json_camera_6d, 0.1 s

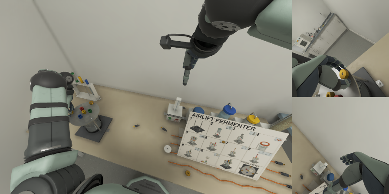R 134 -81 354, 0 68 73, 27 -70 66, 81, tips 13 -10 103, 18 89 104, 3 90 105, -11 90 102. L -450 89 625, -1 67 74, 9 -74 67, 33, tips 13 -16 104, 20 -62 105, 5 -62 105, -8 -34 55. Base. Camera 717, 0 -68 -73
{"right": {"position": [0.134, -0.081, 0.354], "rotation": [-0.962, -0.200, 0.188, 0.275, -0.702, 0.657], "gripper": 0.081, "thumb": [0.013, -0.010, 0.103], "index": [0.018, 0.089, 0.104], "middle": [0.003, 0.090, 0.105], "ring": [-0.011, 0.090, 0.102]}, "left": {"position": [-0.450, 0.089, 0.625], "rotation": [-0.996, -0.072, 0.056, 0.091, -0.736, 0.671], "gripper": 0.033, "thumb": [0.013, -0.016, 0.104], "index": [0.020, -0.062, 0.105], "middle": [0.005, -0.062, 0.105], "ring": [-0.008, -0.034, 0.055]}, "base": [0.000, 0.000, 0.000]}

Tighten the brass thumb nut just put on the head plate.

{"right": {"position": [0.133, -0.080, 0.353], "rotation": [-0.962, -0.200, 0.188, 0.274, -0.703, 0.656], "gripper": 0.081, "thumb": [0.013, -0.010, 0.103], "index": [0.018, 0.089, 0.104], "middle": [0.003, 0.090, 0.105], "ring": [-0.011, 0.090, 0.102]}, "left": {"position": [-0.450, 0.091, 0.624], "rotation": [-0.943, 0.241, -0.229, -0.333, -0.696, 0.636], "gripper": 0.033, "thumb": [0.013, -0.016, 0.104], "index": [0.020, -0.061, 0.105], "middle": [0.005, -0.061, 0.105], "ring": [-0.008, -0.034, 0.055]}, "base": [0.000, 0.000, 0.000]}
